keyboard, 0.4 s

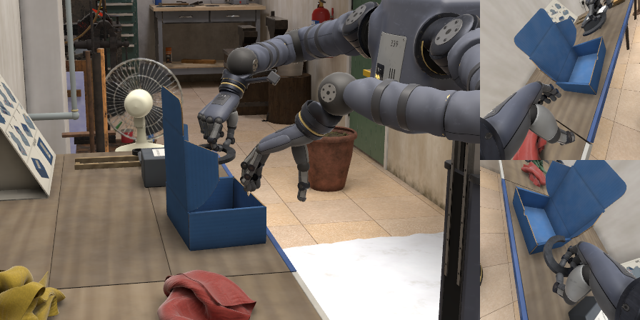R -43 436 1819, -1 100 0, -56 0 -83, 5, tips 17 34 106, 18 62 109, 6 45 62, -10 43 56, -22 42 51. L 68 406 1400, -8 100 4, 87 9 -49, 79, tips 15 0 124, 21 -94 125, 4 -94 126, -13 -95 122, -27 -94 107. Base. Camera 1372, 0 24 97, 100 0 0

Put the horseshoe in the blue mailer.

R> d9 f3 s52 q11 x5 thumb 1 0 1
